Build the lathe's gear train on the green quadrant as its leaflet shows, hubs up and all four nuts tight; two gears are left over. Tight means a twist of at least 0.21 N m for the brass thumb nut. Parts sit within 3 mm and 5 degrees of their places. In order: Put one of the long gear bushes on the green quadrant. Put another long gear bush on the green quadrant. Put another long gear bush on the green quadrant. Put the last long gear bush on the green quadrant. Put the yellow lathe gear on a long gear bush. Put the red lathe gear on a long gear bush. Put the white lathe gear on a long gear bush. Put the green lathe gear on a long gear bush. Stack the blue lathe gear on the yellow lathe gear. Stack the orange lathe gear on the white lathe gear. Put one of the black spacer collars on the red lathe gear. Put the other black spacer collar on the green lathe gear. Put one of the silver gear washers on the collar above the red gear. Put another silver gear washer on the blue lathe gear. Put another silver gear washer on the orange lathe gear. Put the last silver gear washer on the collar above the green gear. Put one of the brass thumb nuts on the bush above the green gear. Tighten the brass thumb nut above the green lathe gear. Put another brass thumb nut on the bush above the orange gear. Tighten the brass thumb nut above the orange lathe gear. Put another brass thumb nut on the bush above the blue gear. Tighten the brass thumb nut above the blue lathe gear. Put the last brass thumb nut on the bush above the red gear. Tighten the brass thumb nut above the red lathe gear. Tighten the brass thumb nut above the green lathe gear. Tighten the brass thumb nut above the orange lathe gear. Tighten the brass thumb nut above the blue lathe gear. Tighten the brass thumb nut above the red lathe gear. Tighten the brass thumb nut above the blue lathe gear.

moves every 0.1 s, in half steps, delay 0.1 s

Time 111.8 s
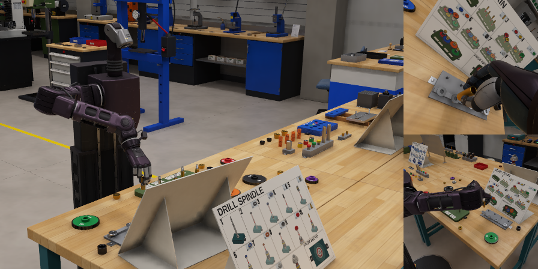C516 R453658668500600499566500425009t513527604i520549605m505548605r492536547l482535543e373593681

R522488617500460500500
R524486615500460500500
R524488615502460500500e540482504
R523494611502462500500
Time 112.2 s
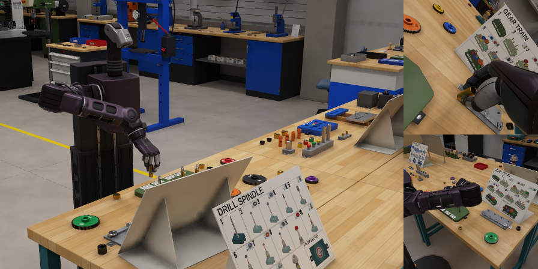C516 R457655691500600499584500446009t513527604i520549605m505548605r492536547l482535543e377591681

R519504601502466500500
R514516577502472500500
R508526546502480500500
R505524520500490500500
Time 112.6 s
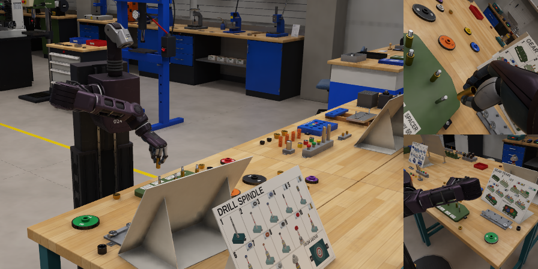C516 R461656711500600500595500468009t513527604i520549605m505548605r492536547l482535543e386590682

R502514510
hold
hold
hold
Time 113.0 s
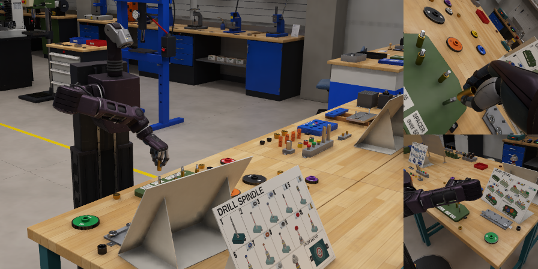C516 R462659713500600500596500473009t513527604i520549605m505548605r492536547l482535543e388592681

hold
hold
R500500500
hold
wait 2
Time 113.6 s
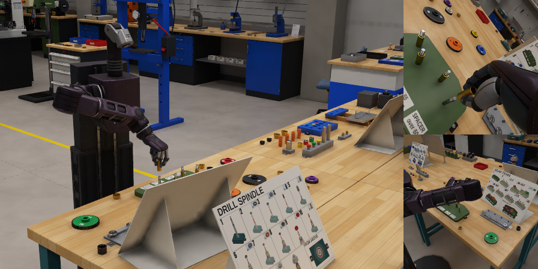C516 R462659713500600500596500473009t513527604i520549605m505548605r492536547l482535543e388592681

R502502502
R502506504
R500510504500500498500
R500510502
R500510502498500498500
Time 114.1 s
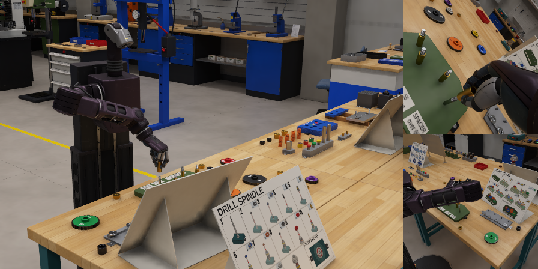C516 R462661713501600500596499473009t513527604i520549605m505548605r492536547l482535543e388593681

R502510504498500498500
R502510504
R500510502500500498500
R500510502
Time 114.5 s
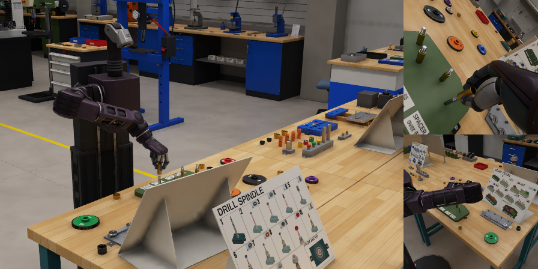C516 R462663713502600500596498473009t513527604i520549605m505548605r492536547l482535543e388596680

R500510504
R502510502
R502512502
R500512502
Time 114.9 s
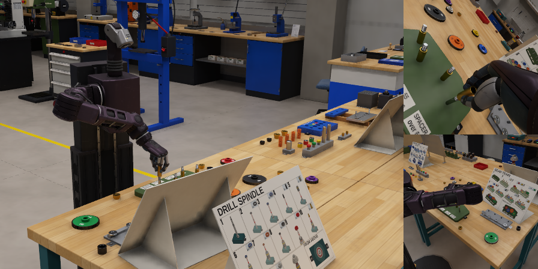C516 R462665713502600500596498473009t513527604i520549605m505548605r492536547l482535543e388598680

R500512502
R500510502
R502510502
R502510502
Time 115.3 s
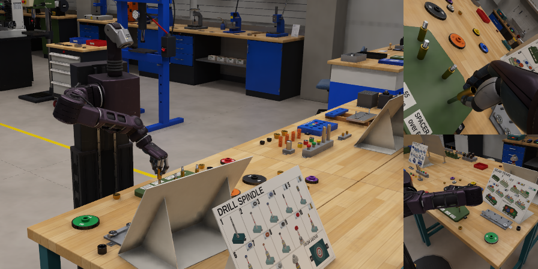C516 R462668713502600500596498473009t513527604i520549605m505548605r492536547l482535543e388600680

R502512502
R500512502t499510497
R500510502
R500510502
